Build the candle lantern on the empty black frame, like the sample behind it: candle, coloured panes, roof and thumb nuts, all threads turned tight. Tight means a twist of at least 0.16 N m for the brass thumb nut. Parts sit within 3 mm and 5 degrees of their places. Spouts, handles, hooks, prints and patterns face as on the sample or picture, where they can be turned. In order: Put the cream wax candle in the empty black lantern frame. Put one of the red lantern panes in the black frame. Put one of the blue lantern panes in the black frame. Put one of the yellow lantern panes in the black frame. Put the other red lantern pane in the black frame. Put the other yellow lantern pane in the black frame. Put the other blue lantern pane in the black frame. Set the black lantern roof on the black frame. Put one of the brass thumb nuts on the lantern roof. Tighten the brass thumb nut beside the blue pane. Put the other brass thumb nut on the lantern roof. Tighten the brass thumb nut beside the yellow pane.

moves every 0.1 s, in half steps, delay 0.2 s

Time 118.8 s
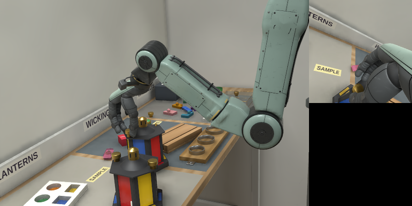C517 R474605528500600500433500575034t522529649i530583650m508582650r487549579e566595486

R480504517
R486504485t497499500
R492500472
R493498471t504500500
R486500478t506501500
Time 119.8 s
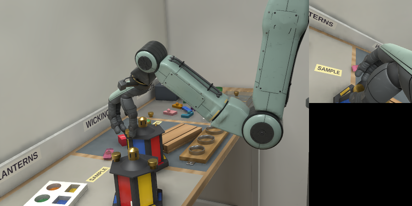C517 R471606526500600500433500575035t521529649i530583650m508582650r487549579e565595486

Rt497499500
hold
hold
hold
hold
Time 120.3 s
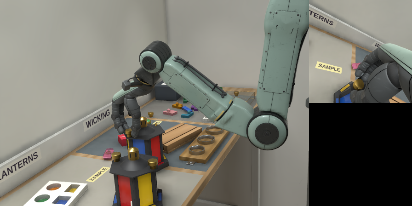C517 R472606526500600500434500575033t520530648i530583650m508582650r487549579e565595485

hold
R512498519
R520498535
R504500540
R484502534
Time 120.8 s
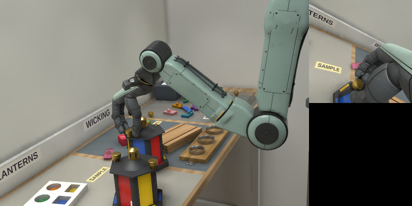C517 R474605528500600500434500575033t519530648i530583650m508582650r487549579e566595486

R480502506
R488502481
R493500471
R492498472t505499501
R484500479t507501501
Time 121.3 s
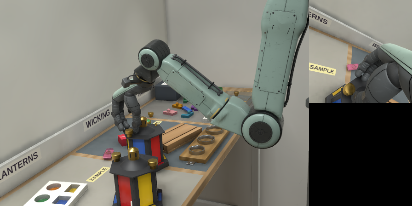C517 R472606531500600500434500575033t514530648i530583650m508582650r487549579e564595487

R484500486t507503500
R512500497t507505500
R539498509t505507499
R523498528t502506499
R491502541t498501500
